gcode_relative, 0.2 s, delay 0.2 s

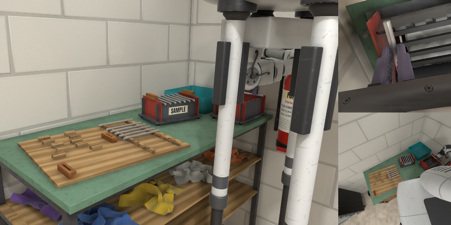R 604 -437 122, 0 0 -100, -35 94 0, 9. Base. Camera -523 687 413, 85 -46 -26, -47 -88 2

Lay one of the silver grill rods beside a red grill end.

G91 G1 X-0.7 Y-0.2 Z-6.0 A0.0 B0.0 C0.0 S0.0
